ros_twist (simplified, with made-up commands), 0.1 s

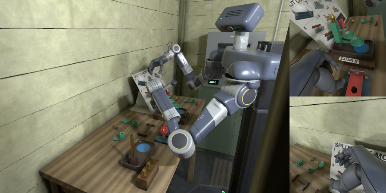R 456 -302 281, 6 70 -71, 100 -9 0, 44, tips 15 17 124, 21 76 126, 4 77 126, -12 77 122, -27 79 109. L 375 -32 112, -36 -14 -92, -35 94 0, 10, tips 15 -29 123, 16 -64 125, 6 -44 73, -10 -41 66, -21 -39 59. Base. Camera 342 925 547, 14 -93 -34, -99 -15 -1

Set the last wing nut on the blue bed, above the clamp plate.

right_twist: {linear: {x: 0.000, y: 0.000, z: 0.000}, angular: {x: 0.00, y: 0.00, z: 0.00}}
right_gripper: {position: 0.044}
right_thumb: {thumb_x: 0.000, thumb_y: 0.000, thumb_z: 0.000}
right_index: {index_x: 0.000, index_y: 0.000, index_z: 0.000}
right_middle: {middle_x: 0.000, middle_y: 0.000, middle_z: 0.000}
right_ring: {ring_x: 0.000, ring_y: 0.000, ring_z: 0.000}
right_little: {little_x: 0.000, little_y: 0.000, little_z: 0.000}
left_twist: {linear: {x: 0.113, y: 0.020, z: -0.010}, angular: {x: 0.03, y: -0.02, z: 0.67}}
left_gripper: {position: 0.015}
left_thumb: {thumb_x: -0.011, thumb_y: 0.069, thumb_z: 0.015}
left_index: {index_x: -0.016, index_y: -0.086, index_z: 0.021}
left_middle: {middle_x: 0.000, middle_y: 0.000, middle_z: 0.000}
left_ring: {ring_x: 0.001, ring_y: 0.008, ring_z: 0.014}
left_little: {little_x: 0.002, little_y: -0.004, little_z: 0.013}
cmd_vel: {linear: {x: -0.003, y: -0.003}, angular: {z: 0.00}}
